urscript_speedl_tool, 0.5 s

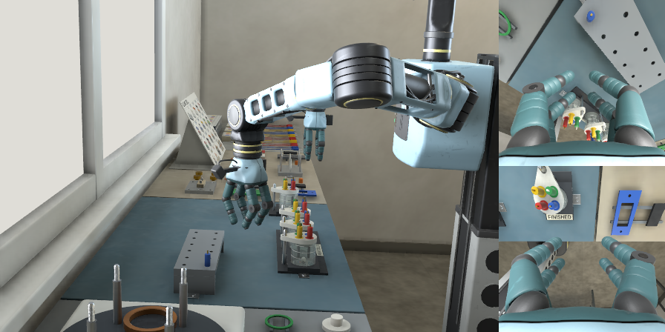R 208 341 1717, 0 100 0, 2 0 100, 55, tips 18 -35 131, 19 35 131, -19 36 131, -19 -35 131. L 6 372 1149, 1 100 0, -68 1 73, 19, tips 19 18 131, 19 -18 131, -19 -17 131, -19 17 131. Base. Camera 1313, 1 22 98, 100 -3 0

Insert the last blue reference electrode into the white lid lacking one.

speedl(in_tool([0.000, 0.000, 0.000, 0.00, 0.00, 0.00]), a=5) # right
rq_move(130) # right
set_thumb([0.000, 0.000, 0.000]) # right
set_index([0.000, 0.000, 0.000]) # right
set_middle([0.000, 0.000, 0.000]) # right
set_ring([0.000, 0.000, 0.000]) # right
speedl(in_tool([0.098, 0.017, 0.057, -0.01, 0.00, 0.00]), a=5) # left
rq_move(212) # left
set_thumb([0.000, 0.000, 0.000]) # left
set_index([0.000, 0.000, 0.000]) # left
set_middle([0.000, 0.000, 0.000]) # left
set_ring([0.000, 0.000, 0.000]) # left
set_base([0.000, 0.000, 0.000])
